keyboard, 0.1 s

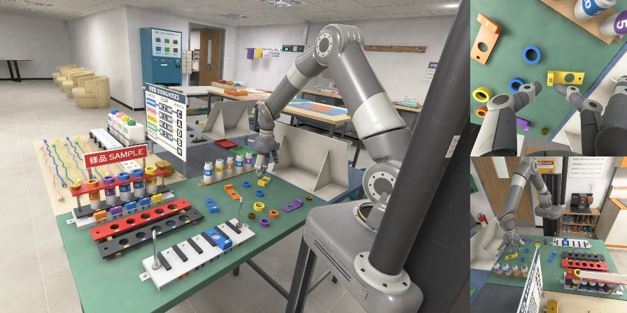R 162 471 1025, 2 100 3, 44 -3 90, 25, tips 0 -25 176, 30 125 157, 0 23 178, -30 125 157. Base. Camera 1347, 3 37 93, 100 -8 0

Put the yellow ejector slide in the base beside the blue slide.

> f2 w1
